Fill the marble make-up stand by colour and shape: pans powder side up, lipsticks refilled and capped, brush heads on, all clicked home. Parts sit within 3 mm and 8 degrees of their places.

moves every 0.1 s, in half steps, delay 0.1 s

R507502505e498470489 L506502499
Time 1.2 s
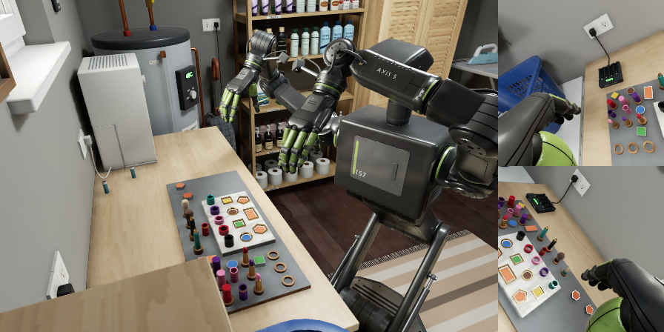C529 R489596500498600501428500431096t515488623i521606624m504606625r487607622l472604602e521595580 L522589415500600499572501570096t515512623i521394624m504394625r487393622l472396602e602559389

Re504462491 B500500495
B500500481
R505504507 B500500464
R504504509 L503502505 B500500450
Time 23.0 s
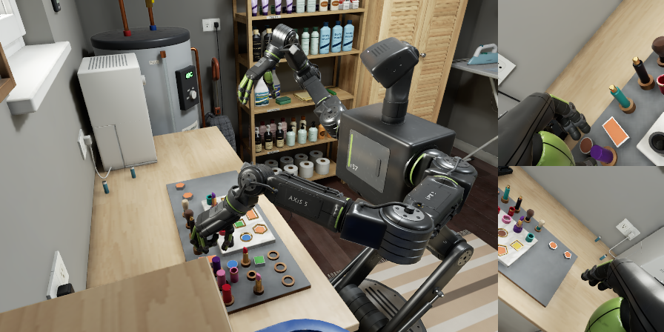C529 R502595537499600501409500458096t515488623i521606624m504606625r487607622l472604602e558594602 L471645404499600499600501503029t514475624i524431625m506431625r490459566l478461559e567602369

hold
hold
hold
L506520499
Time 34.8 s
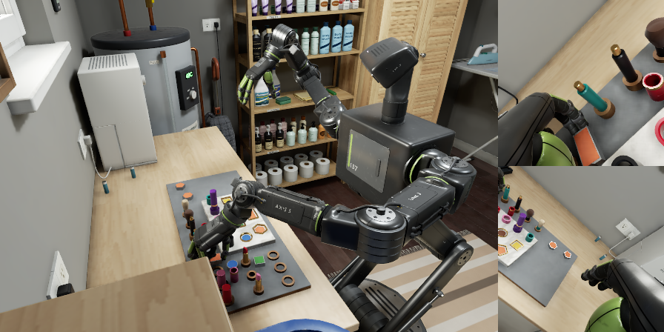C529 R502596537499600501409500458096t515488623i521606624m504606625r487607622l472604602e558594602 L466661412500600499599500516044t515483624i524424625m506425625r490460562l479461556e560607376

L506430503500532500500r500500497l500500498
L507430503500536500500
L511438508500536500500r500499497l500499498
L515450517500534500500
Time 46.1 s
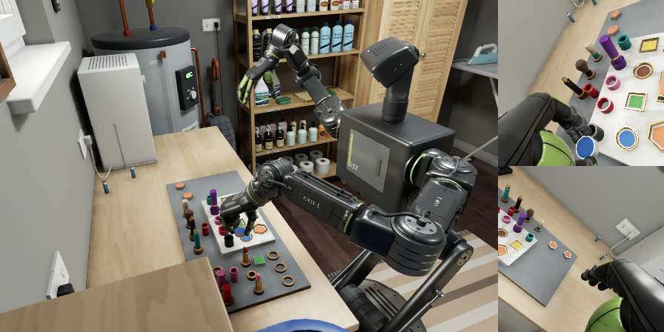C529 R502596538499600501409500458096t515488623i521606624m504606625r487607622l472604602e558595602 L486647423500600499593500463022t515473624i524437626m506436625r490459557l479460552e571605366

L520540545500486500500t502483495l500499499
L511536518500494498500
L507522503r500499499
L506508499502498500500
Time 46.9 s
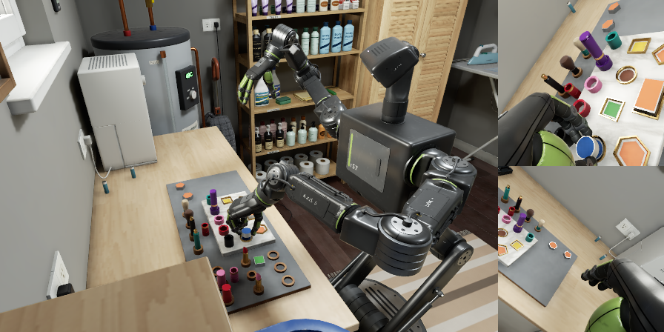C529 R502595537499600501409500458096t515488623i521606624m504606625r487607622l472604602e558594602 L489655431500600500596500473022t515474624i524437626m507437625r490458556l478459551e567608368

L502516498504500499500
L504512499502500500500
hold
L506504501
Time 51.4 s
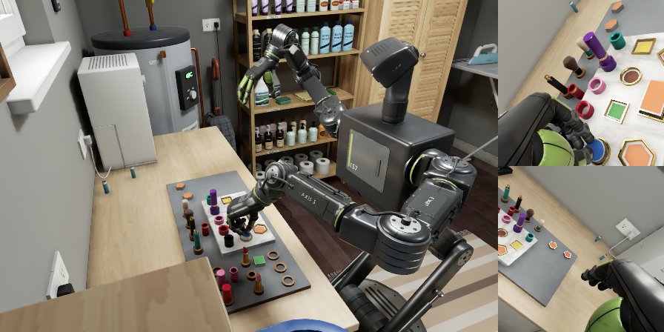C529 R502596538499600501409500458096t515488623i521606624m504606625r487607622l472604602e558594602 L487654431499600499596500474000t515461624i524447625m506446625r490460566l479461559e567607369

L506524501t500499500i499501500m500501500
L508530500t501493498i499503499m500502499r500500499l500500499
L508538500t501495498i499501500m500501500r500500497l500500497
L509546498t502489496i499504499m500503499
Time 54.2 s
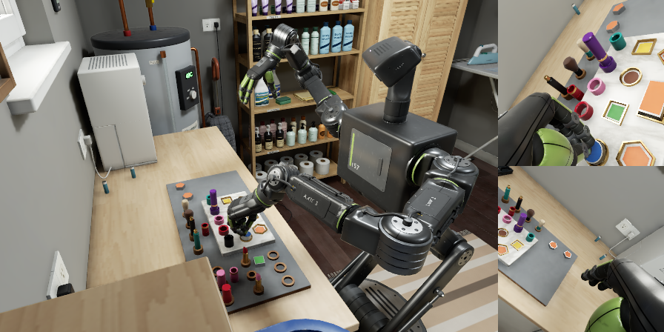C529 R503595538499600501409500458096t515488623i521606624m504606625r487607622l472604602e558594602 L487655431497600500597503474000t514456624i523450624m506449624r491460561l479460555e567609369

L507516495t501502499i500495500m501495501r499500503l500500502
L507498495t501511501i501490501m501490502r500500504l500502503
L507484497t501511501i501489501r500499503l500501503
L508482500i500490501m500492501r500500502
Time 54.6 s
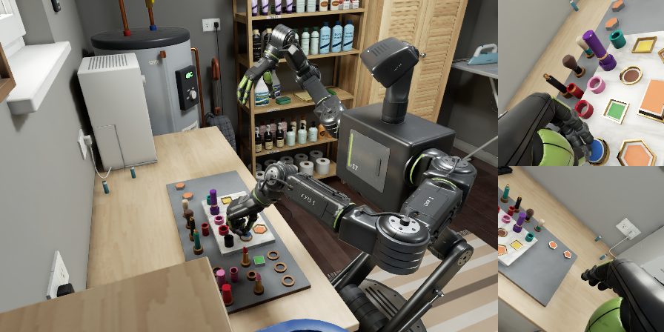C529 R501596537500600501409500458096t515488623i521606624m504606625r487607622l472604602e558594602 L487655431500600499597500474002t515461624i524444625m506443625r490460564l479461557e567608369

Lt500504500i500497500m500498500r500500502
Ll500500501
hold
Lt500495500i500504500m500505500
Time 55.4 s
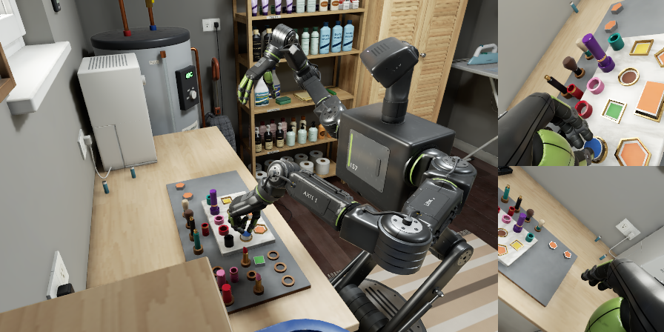C529 R502596538499600501409500458096t515488623i521606624m504606625r487607622l472604602e558594602 L489654431499600499597500474004t515462624i524442625m506444625r490460566l479461559e567607369

L506510501t500496500i500504500m500505500
L504520501t500496500i500505500e488514510
L504522501t500499500i500501500m500501500
L506522499t500493498i499502499m500502499r500499499
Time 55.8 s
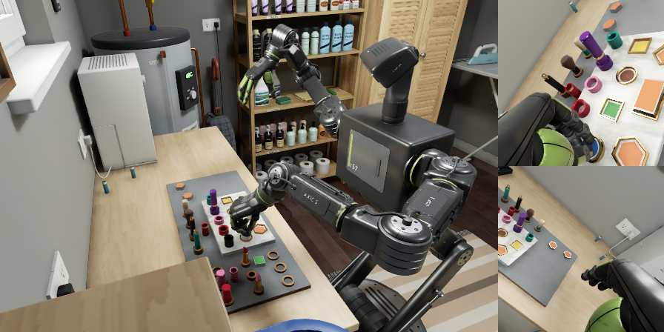C529 R502596538499600501409500458096t515488623i521606624m504606625r487607622l472604602e558595602 L489655431499600499597501474000t515459625i524448625m506450624r490460566l479461559e567607368

L508522500t500494498m500501500r500500498l500499498
Lt500492497i499502499m500502500r500500497
L507522497t501486495i499505499m499505499r500500497l501500497
Lt501482493i498507498m499506498r500500497l501499498
Lr500500497l501499498
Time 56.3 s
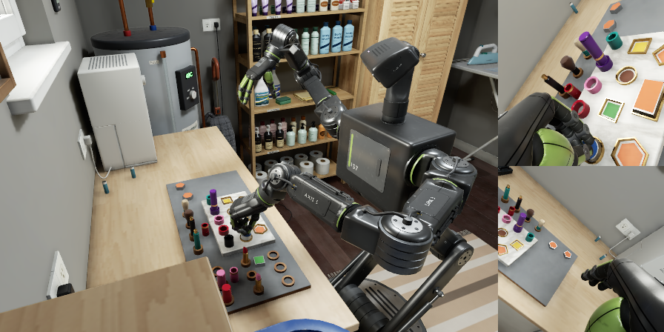C529 R502596538499600501409500458096t515488623i521606624m504606625r487607622l472604602e558594602 L489655432498600499597502474000t516457624i523449625m506452624r490460563l479461557e567607368

L509526496r500500497l500499498
L509530496i499506497r500500497l500500498
L509534496l500500498
L509540496499498494500r500499497l500499498
L509544494m500505498l500499498
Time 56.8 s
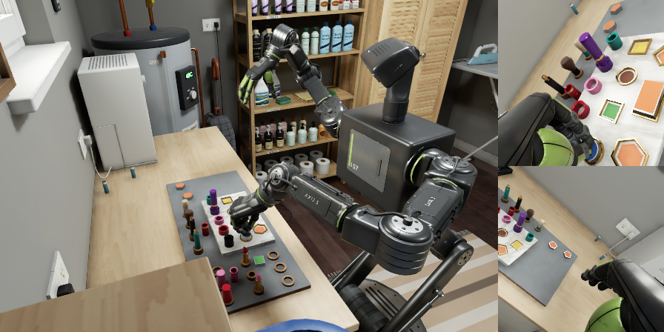C529 R502595538499600501409500458096t515488623i521606624m504606625r487607622l472604602e558594602 L489655432497600500597503474000t515457624i523449624m506452623r491460559l479460554e567608368

L509548494l500499498
Lr499499499
hold
hold
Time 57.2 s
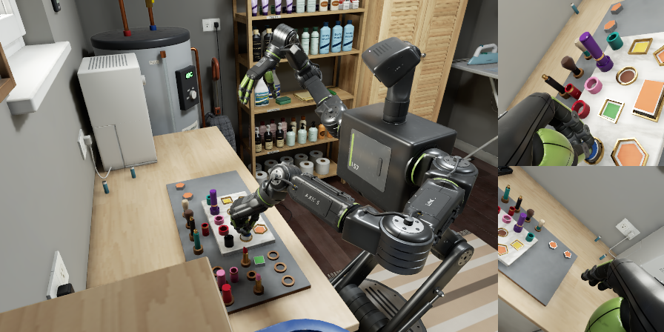C529 R502595538499600501409500458096t515488623i521606624m504606625r487607622l472604602e558594602 L489656432497600500597503475000t516456624i524449624m506453623r490459557l478459551e567608368

L511544498r500498499
L512538500
L514532501
L514528503
hold
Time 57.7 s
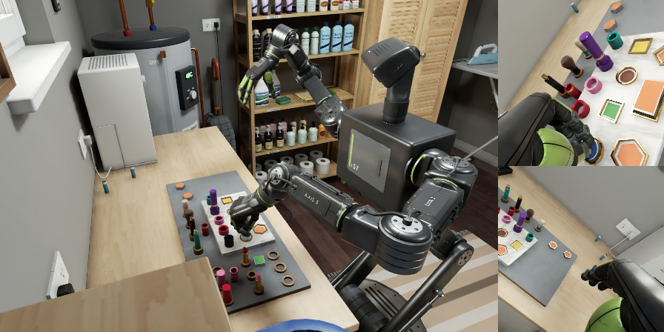C529 R502596538499600501409500458096t515488623i521606624m504606625r487607622l472604602e558594602 L489656432498600499597502475000t516456624i523449624m506453623r490457556l478458551e567608369

L516528503
L514528503
hold
L510524500
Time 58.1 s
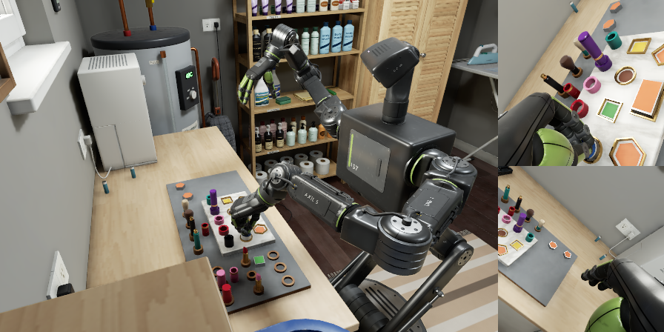C529 R502595538499600501409500458096t515488623i521606624m504606625r487607622l472604602e558594602 L489656432498600499597502475000t516456624i523449624m506453623r490457556l478458551e567608369

L506512499
L502500498
L496494491
L491492486i498506498
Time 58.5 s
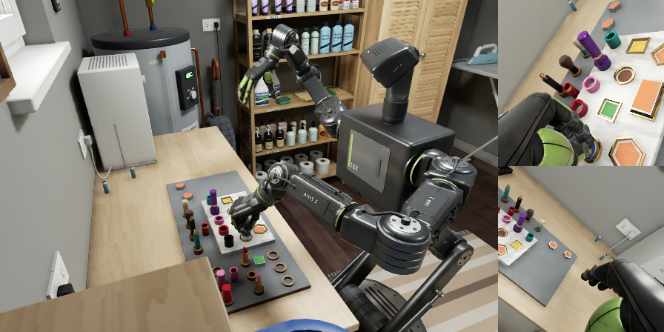C529 R502596538499600501409500458096t515488623i521606624m504606625r487607622l472604602e558594602 L489655432500600499597500475000t516456624i524449624m506452624r490457556l478458551e567607369

L492498486
L496506489
L501514494
L504518499
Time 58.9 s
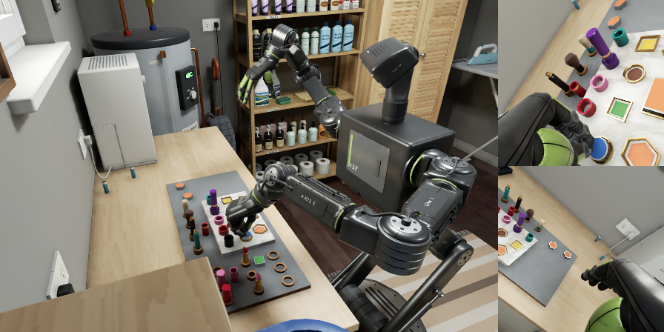C529 R502595538499600501409500458096t515488623i521606624m504606625r487607622l472604602e558594602 L487655429500600499597500475000t516456624i523449625m506452624r490457556l478458551e567608369

L506522501t501487495i499504498m499504498r500499499l500499499
L508526502t500497498i500499500m499500500r500499498l500499498
L512530502t500495498i501500500r500501501l500500501
L513534505t501488496i499504499m500504498r500501502l501501502
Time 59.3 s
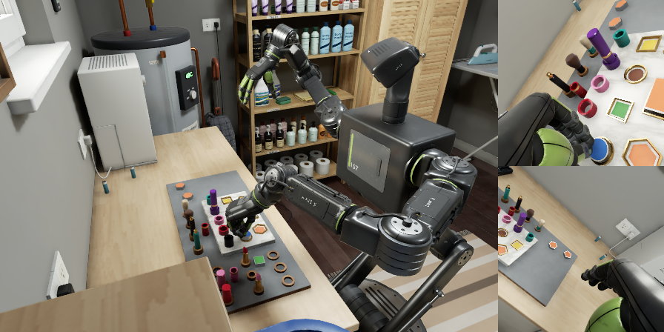C529 R502595538499600501409500458096t515488623i521606624m504606625r487607622l472604602e558594602 L486655429498600500597501475000t515456624i523449624m505452624r490456555l478458550e567608369

Lt502484494i499506498m500507496
Lt502484494
L510528502499500496500r499500499l500500499
hold
L509526504
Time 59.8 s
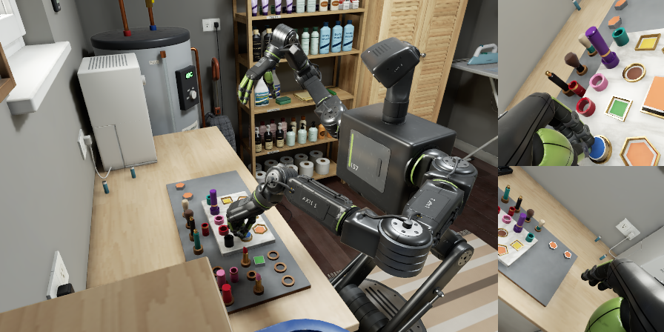C529 R502595538499600501409500458096t515488623i521606624m504606625r487607622l472604602e558594602 L487656429498600499597501475000t515455623i524449625m506451624r490457557l478459552e567609368

L508514502
L506500503
L504484509r500499500e482494517
L506470522m500506497
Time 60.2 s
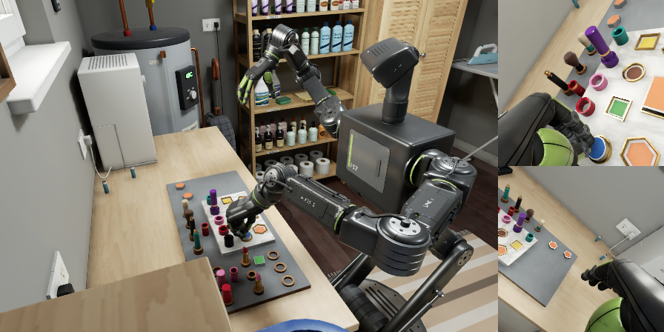C529 R502596537499600501409500458096t515488623i521606624m504606625r487607622l472604602e558594602 L487655430500600499597499475000t516455624i524449625m506452624r489458556l478459551e567608369

L513476549
L516492574
L515500582
L515504582
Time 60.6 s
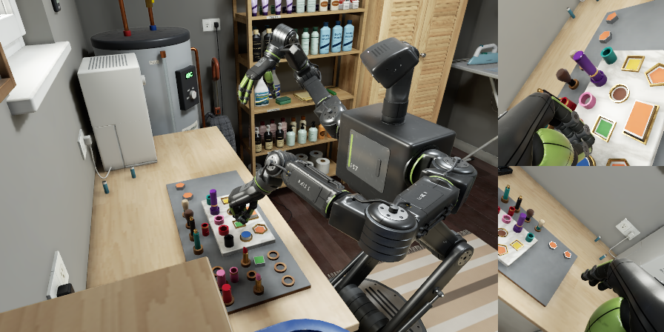C529 R502595538499600501409500458096t515488623i521606624m504606625r487607622l472604602e558595602 L488651441500600499597500475000t516455624i524448625m506451624r490457556l478459551e562604374

L516506574
L515508560t500489496i498505498m499505498r500499499l500499499e467506545
L511516537t500498499i499500500m499500500r500499498
L506524513t500499499r500501500l501500501
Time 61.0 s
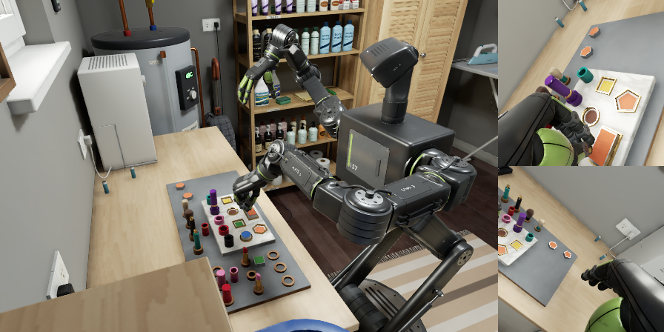C529 R502596538499600501409500458096t515488623i521606624m504606625r487607622l472604602e558594602 L490653456500600499597500475000t516455624i524448625m506451625r490456556l478458551e555603383

L506528503i500501500m500499500r500502503l501501502
L506524499i500501500r500502504l501502503
L508528500r500501503l501501503
L510534500r500500502
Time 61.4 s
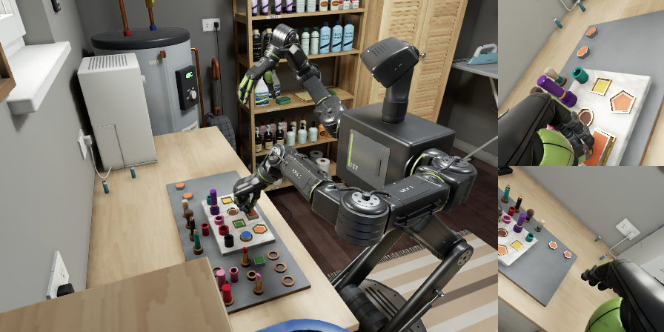C529 R502595537499600501409500458096t515488623i521606624m504606625r487607622l472604602e558594602 L490656457499600499597501475000t516457624i523449625m506450625r490458558l478459553e554605384

L510534500t501492497i500502499m500503499
Lt502485494i499505497m499506497
Lt502484494i499506497m499507497r500500498l500499498
Lr500499497
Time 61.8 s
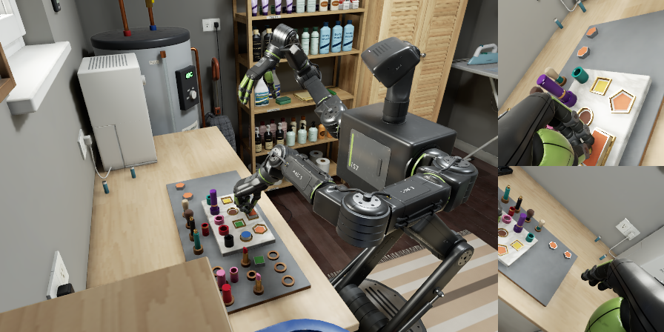C529 R502595537499600501409500458096t515488623i521606624m504606625r487607622l472604602e558594602 L490656457498600500597502475000t516455623i524448624m505452624r490458560l479459554e554606384

L510530500t501486495i498507498m501506497
L508522500r500499498l500500498
L506510499
L504498499
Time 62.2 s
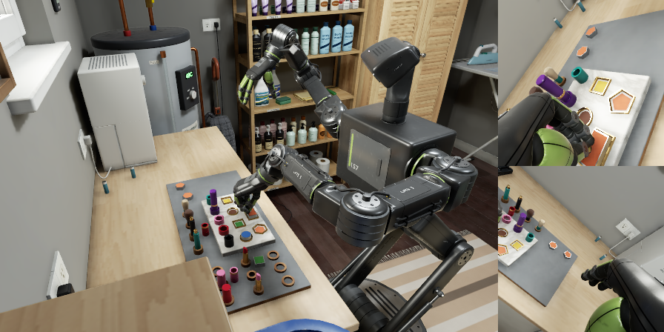C529 R502596538499600501409500458096t515488623i521606624m504606625r487607622l472604602e558594602 L490656457499600500597501475000t516454623i523449625m506452624r490457557l478459551e554606384

L503486496i498506497m499505497
L498472489500498500500t500495497i499500499m500498499r500501502l500501501
L495468475500496500500t499513501i501489501m501484502r500504504l501501505
L482476448500490500500t500518501i501485501m500481502r500502508l501503506
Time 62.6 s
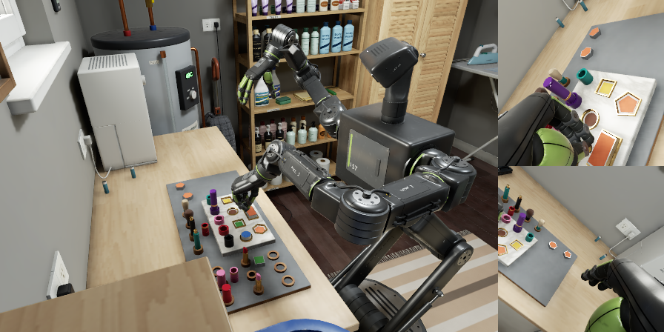C529 R502596538499600501409500458096t515488623i521606624m504606625r487607622l472604602e558594602 L489652455500600499597500476000t516454623i524446625m506450624r490458557l478459551e554604384

L469488421500484500500t499525502i501484501m501478502r500501507l501501507
L463494409500484500500i499488500m500487500r500500505e514512478
L463498409500484500500t499510500i499493499m500493499e509514485
L463496409500484500500r500500501l500500501e503514493
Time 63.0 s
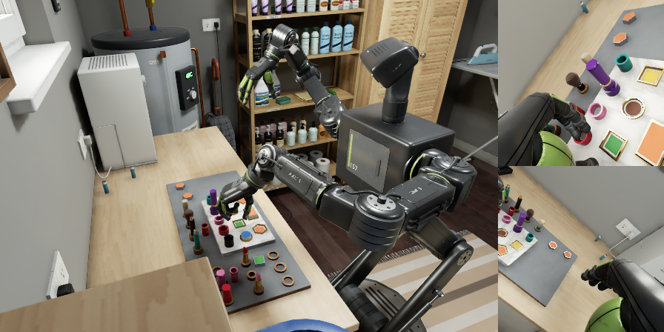C529 R502596537499600501409500458096t515488623i521606624m504606625r487607622l472604602e558594602 L481649438500600499599500487034t515477625i524429626m507428626r490460565l479461559e559603379

L463496409500486500500r500500501
L463496409500486500500
L464498412500486500500
L465498410500484500500
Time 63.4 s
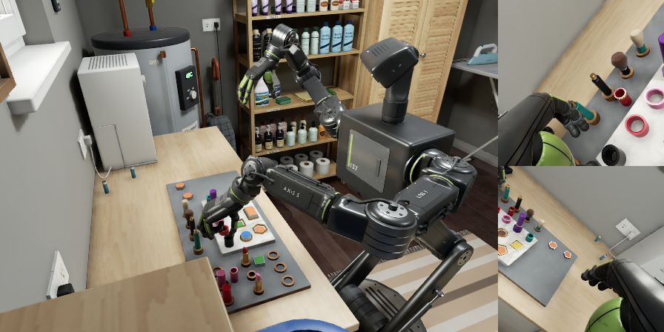C529 R502596538499600501409500458096t515488623i521606624m504606625r487607622l472604602e558595602 L471648418501600500600499498038t515480624i524427625m507427625r490460566l479461559e562603374

L466502412500484500500
L470516421500484502500
L476532434500486502500
L489540463500490500500
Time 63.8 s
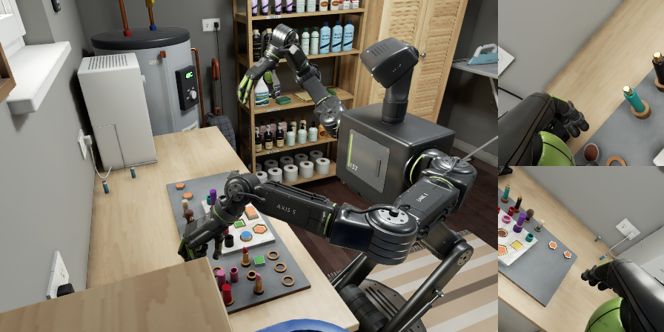C529 R502596538499600501409500458096t515488623i521606624m504606625r487607622l472604602e558595602 L463650399501600500599499510038t515480624i524427625m507427625r490460566l479461559e563606373

L500538490500494500500e472524531
L506524503e470520531
Re496466489 Le470518527
hold
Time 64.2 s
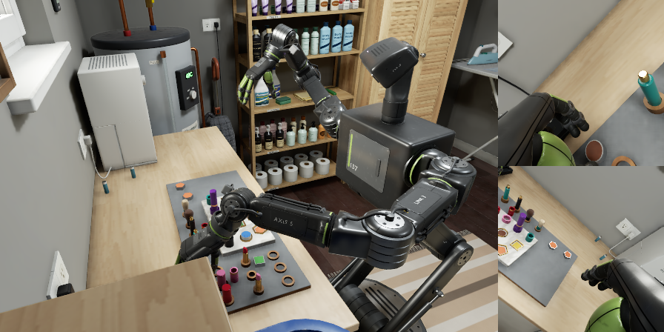C529 R502595538499600501409500458096t515488623i521606624m504606625r487607622l472604602e558595602 L462656396501600500599499514038t515480624i523427625m507427625r490460566l479461559e562608373

hold
L506514501498500502500
L506528501
L506526501
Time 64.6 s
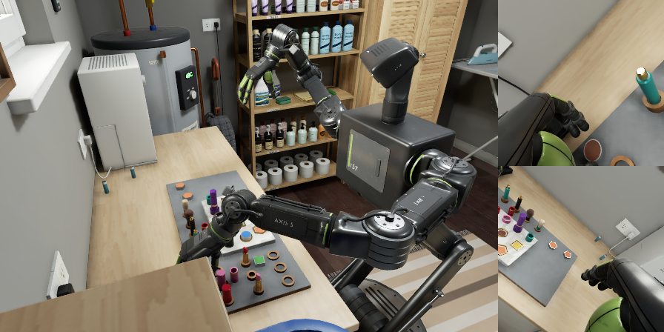C529 R502596538499600501409500458096t515488623i521606624m504606625r487607622l472604602e559594602 L462659396501600499599500514038t515480624i523427625m507427625r490460566l479461559e562609373

L504514501t500495500i500504500m500505500
L502510500
L504508501t500495500i500504500
L506504501t500496500i500504500m500505500
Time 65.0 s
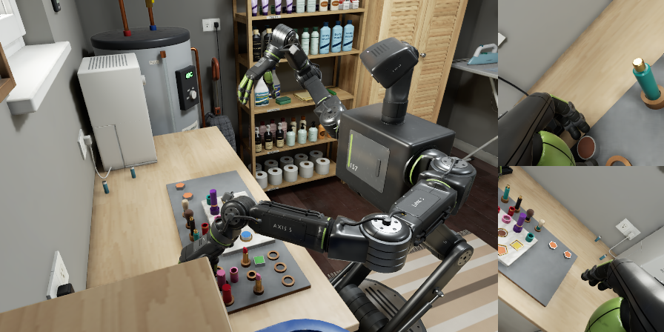C529 R502596538499600501409500458096t515488623i521606624m504606625r487607622l472604602e559594602 L461662396501600499599500514030t515476624i523430625m507431625r490460566l479461559e562611374

L506502501t500496500i500504500m500505500
Lt500496500i500504500
Lt500501500i500504500m499500500
Lt500496499i500501500m500502499
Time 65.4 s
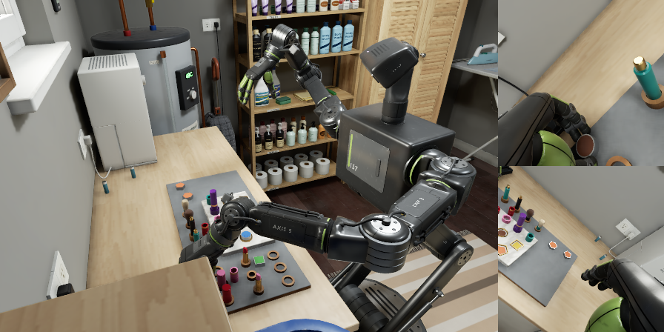C529 R502596538499600501409500458096t515488623i521606624m504606625r487607622l472604602e559594602 L461662396500600499599500514024t515473625i524433625m507434625r490460566l479461559e562611374

Lt501489497i499504499m500505498r500500498l500500498
L507496503t501486497m500506498r500500497l501500497
L507476503500498500500t501488497i499505498
L507450503500496500500t501488497i500506498m500506498r500500497l501499497
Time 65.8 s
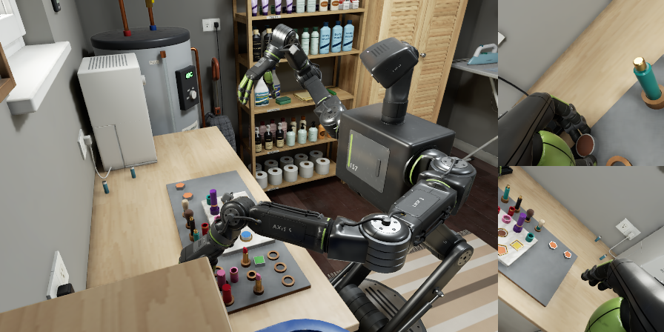C529 R502596537499600501409500458096t515488623i521606624m504606625r487607622l472604602e559594602 L461662396501600499599500514022t515472624i523433626m506435625r490460564l479461557e562611374

L509424508500490500500r500500497
L511408518500486500500l500500498e469464543
L519422549500482500500i499506499r500500497l500500498e466462548
L527452581500480500500e459476555
